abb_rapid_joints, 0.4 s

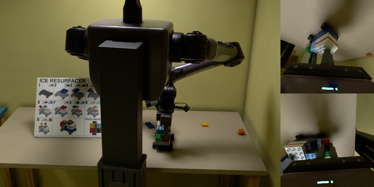R joints 75 32 -119 131 -69 -34 91, 215 -114 84, -1 0 -100, -100 -7 1, 15. L joints 70 19 -99 92 -57 11 30, 330 -83 116, -37 -44 -82, 76 -65 1, 0. Torso joints 811. Base. Camera -1221 -322 852, 91 21 -36, 22 -97 0
T_ROB_R: MoveAbsJ [74.6,32.3,-118.9,130.8,-68.7,-33.6,91.1], vmax, fine, tool0;
T_ROB_R: g_MoveTo 14.7;
T_ROB_L: MoveAbsJ [69.9,19.0,-98.7,92.4,-57.0,10.6,30.1], vmax, fine, tool0;
T_ROB_L: g_MoveTo 0.0;
Set_torso [810.8];
Set_base [0.0,0.0,0.0];

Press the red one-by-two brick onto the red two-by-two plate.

T_ROB_R: MoveAbsJ [74.6,32.3,-119.0,130.7,-68.7,-33.9,91.2], vmax, fine, tool0;
T_ROB_R: g_MoveTo 0.0;
T_ROB_L: MoveAbsJ [69.9,18.8,-99.0,92.4,-57.2,10.5,30.1], vmax, fine, tool0;
T_ROB_L: g_MoveTo 1.2;
Set_torso [810.0];
Set_base [-0.1,0.0,0.0];
